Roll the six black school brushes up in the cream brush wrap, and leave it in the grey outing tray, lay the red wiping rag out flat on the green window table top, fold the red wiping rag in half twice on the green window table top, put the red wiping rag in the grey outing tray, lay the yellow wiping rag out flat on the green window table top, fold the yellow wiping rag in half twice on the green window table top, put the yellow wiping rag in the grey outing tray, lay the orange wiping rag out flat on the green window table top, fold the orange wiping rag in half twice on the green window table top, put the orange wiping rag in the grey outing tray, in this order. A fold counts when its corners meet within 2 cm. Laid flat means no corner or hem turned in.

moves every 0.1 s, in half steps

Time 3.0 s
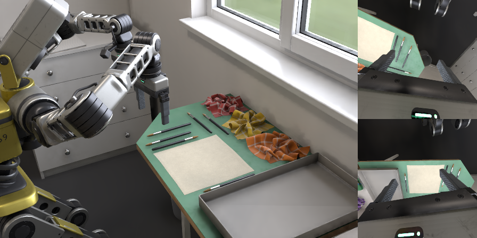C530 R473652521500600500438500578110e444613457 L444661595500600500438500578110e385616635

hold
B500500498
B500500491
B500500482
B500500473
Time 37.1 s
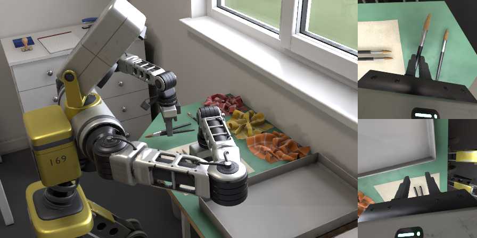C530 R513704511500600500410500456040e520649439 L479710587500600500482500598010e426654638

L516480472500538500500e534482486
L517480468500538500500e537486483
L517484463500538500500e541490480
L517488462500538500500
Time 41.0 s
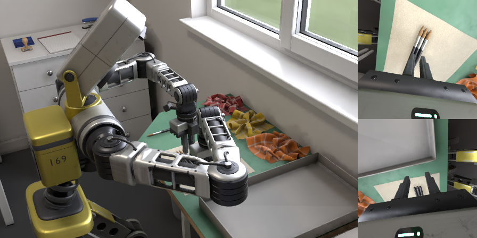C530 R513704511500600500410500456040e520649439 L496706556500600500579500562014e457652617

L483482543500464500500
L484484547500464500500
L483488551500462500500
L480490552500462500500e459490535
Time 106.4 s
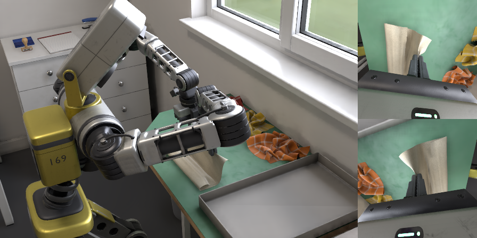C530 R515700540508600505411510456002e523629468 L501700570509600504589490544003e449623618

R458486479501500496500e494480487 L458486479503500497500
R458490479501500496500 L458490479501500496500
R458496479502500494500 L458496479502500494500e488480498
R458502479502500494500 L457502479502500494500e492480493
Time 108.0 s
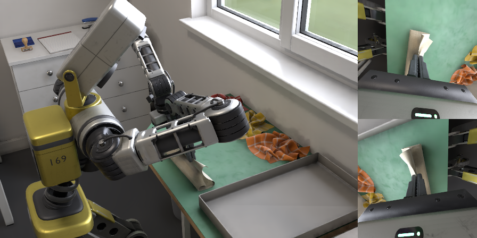C530 R499700532515599507412517456002e522625466 L485700561515599508588483544003e447616616

hold
hold
hold
hold
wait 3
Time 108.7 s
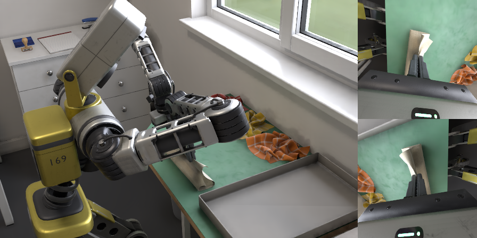C530 R499700532515599507412517456002e522625466 L485700561515599508588483544003e447616616

hold
hold
hold
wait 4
R487510494504500495500 L487510494502500494500
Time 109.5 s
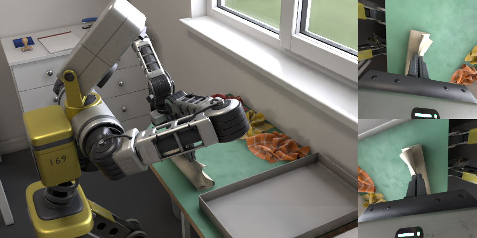C530 R499700532516598508412518456002e522625466 L484700561516598508588482544003e447616616

R475520487506500489500 L475520487504500489500
R471526486506500489500 L469526485506500489500
R475528487505500491500 L473530487505500491500
R477532488503500491500 L477532488505500491500
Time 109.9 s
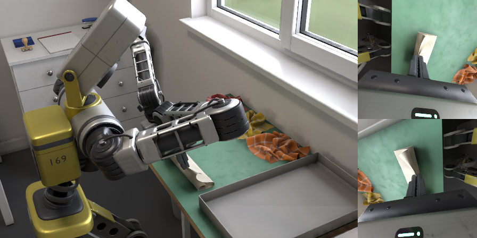C530 R493706529523597512413526457002e522626469 L479706558523597512587474543003e450616613

R478532490503500491500 L480532491503500491500
R484532492504500493500e500510530 L484532492503500492500
R487530494504500493500e501512528 L486532493503500492500
R489528494503500492500 L489528494504500493500
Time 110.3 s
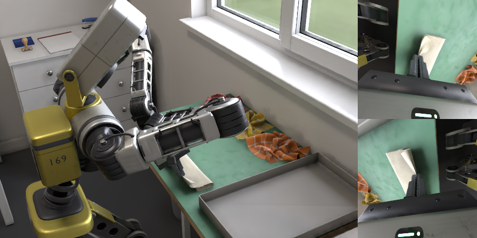C530 R490712527529595514415532458002e523629475 L475712557529595514585468542003e455619609

R493524496502500494500 L492524497
R496516499 L496516499501500498500e511506485
R498510499 L496510499e507502492
hold
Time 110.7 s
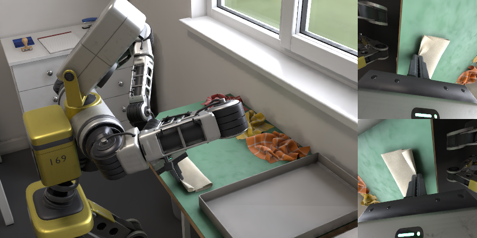C530 R489715527531594515416534458002e523632479 L474715556531594515584466542003e458621606

hold
hold
hold
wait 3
R495502496496500507512 L494502498498500506511
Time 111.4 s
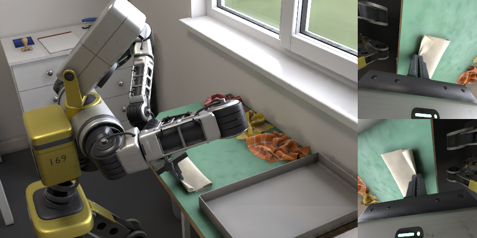C530 R489716527530594515416534458004e523632479 L474715556530594515584466542003e458621606

R489502494493500514524 L491502497494500513523
R487496495492500518500 L487498494492500518500
R487492495492500518500 L488494492491500520500
R492496497495500513500 L494494494494500513500
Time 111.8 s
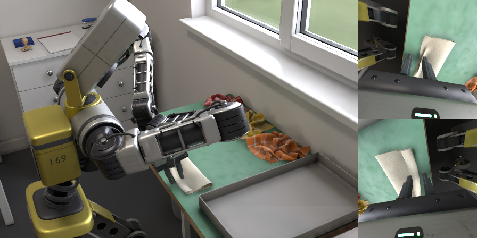C530 R486715526518598509412520456026e523631475 L472715555518598509588480543026e456621609

R498498499498500506500 L498496499496498505500
R500494500496500505500 L499486502497490501500
R500486500496500507500 L501474504497480503503
R502482501494500511500 L501464509497476503500
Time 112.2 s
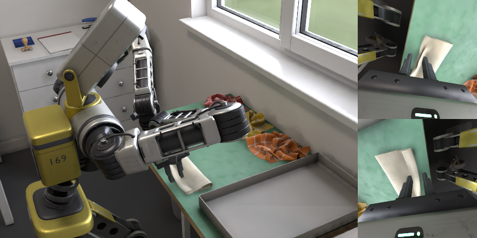C530 R486713525513599506411515456026e523631473 L472711555515598508584483552029e454620611

R502480501494500511505 L501458515497474503503
R503476503496500511500 L502456524495474502500
R504474506496500511506 L505456535495474502500
R506472508494500511500 L507460547497474503500
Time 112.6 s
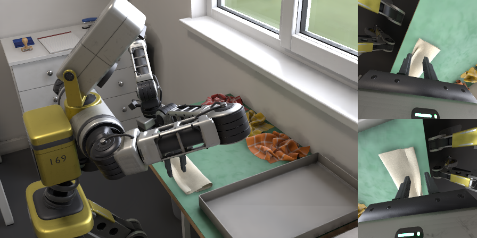C530 R487708526505600503411506456037e523629469 L472702562512599508572486568030e445616617

R506472513495500509506 L508464556497474503503e441488537
R511474518496500507500 L508470562497474503500
R514480522498500506507 L508474568497476503500
R514486526499500504500 L509482573497476503500
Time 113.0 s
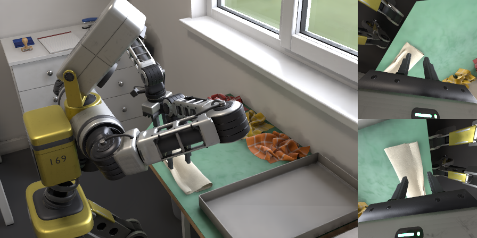C530 R489703530500600500410500456050e523628469 L474695575508599507559490580033e432615626

R513492530499500502506e497492522 L511486573497474503500
R512500534 L510490575497474503500
R512506534501500498506 L509492573497474503504
R511510531 L510496571497474503500
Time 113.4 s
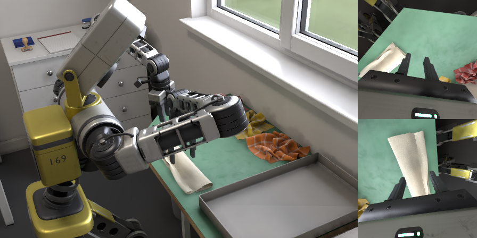C530 R492703537500600500410500456062e522627474 L476693591505600505542494590037e421619633

R507510530500500500506 L510498569497474503504
R506512527 L510500565497474503500e471510511
R504512525500500500506 L507500560497474501500e476508509
R501512522 L507500553497476501500e480508508
